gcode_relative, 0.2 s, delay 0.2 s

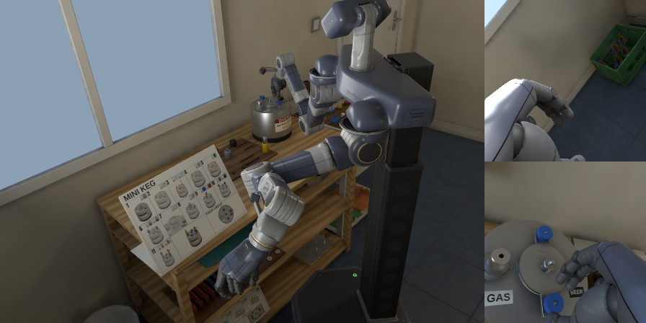R 216 -686 233, 0 0 -100, 15 -99 0, 33, tips 16 22 124, 24 71 125, 7 71 126, -10 41 65, -21 39 59. L 444 501 258, 0 0 -100, -95 -33 0, 45, tips 15 -17 124, 24 -76 126, 7 -77 125, -10 -40 66, -21 -39 60. Base. Camera 406 1125 979, 1 -85 -52, -100 4 -8

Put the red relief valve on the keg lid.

T1 G91 G1 X39.7 Y23.6 Z-1.4 A0.1 B0.1 C4.4 S33.1
T2 G91 G1 X0.0 Y0.0 Z0.0 A0.0 B0.0 C0.0 S44.4
